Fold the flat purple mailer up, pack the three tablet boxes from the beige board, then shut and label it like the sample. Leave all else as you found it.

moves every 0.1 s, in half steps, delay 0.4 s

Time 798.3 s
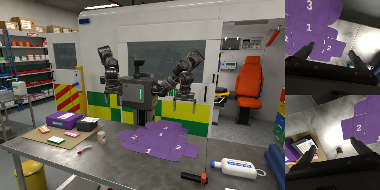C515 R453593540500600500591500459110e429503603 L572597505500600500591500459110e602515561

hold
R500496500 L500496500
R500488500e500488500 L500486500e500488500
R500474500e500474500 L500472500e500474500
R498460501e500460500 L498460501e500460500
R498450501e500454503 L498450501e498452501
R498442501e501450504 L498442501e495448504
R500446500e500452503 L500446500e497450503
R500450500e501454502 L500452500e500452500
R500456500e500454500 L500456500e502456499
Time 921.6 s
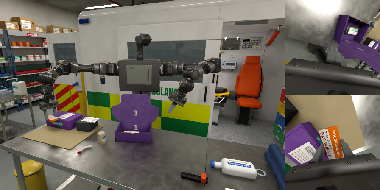C515 R347618531500600500441500419049e349532589 L550603521451587504413451507000e633526554

R640500477500484497500
R640500477500484500500e550480429
R640500477500484500500e564472421
R638498479500484500500e570478421
R640498477500484497500e575490422
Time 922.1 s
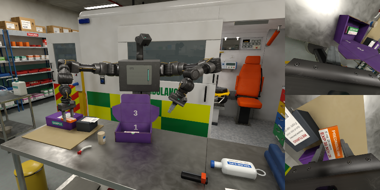C515 R381618525500600500452500412049e356529577 L550603521451587504413451507000e633526554

R638500479502484499500e584494422
R638500479502484499500
R637500480500484500500
R641498482499484498500
R640498487499486498500
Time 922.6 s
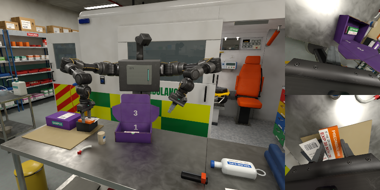C515 R414618520500600500464500407049e373525557 L550603521451587504413451507000e633526554

R640498493499486498500
R637500495500484500500
R640500496500484500500e623498460
R640500496500484500500
R640498496499484498500
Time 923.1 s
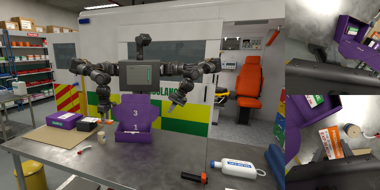C515 R448618516500600500477500403049e398526542 L550603521451587504413451507000e633526554

R631500498499486498500
R588500500500490500500
R536500499500496500500
R502498499
hold
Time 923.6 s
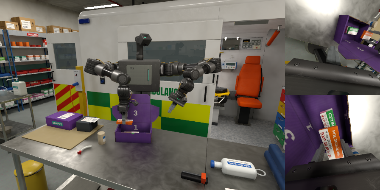C515 R482618515500600500490500401049e428526535 L550603521451587504413451507000e633526554

hold
hold
hold
hold
hold
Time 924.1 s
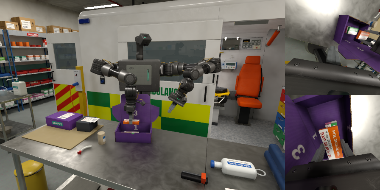C515 R486618515500600500491500400049e433526534 L550602521451587504413451507000e633526554

R497498500
hold
hold
hold
R502538499
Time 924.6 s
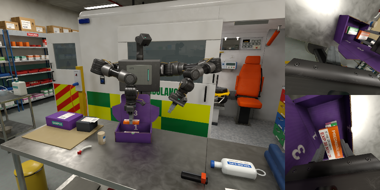C515 R486618515500600500491500400049e433526534 L550603521451587504413451507000e633526554

R502574496500498500500
R500590497
R501570494
R500552497
R502536499499500498513
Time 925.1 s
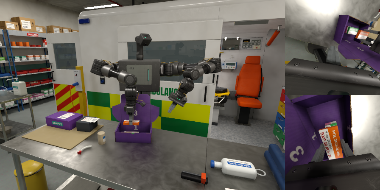C515 R486622515500600500492500400049e433527534 L550602521451587504413451507000e633526554

R500522500
hold
R500502500
hold
hold
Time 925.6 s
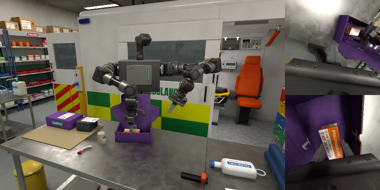C515 R487637514500600500492500400053e436540533 L550603521451587504413451507000e633526554

hold
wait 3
R498452501
R496408501500502500488 L496492501500500503500
R477384504503512497500 L479458509501500510500
R452402511508526494467 L459418519501500520500
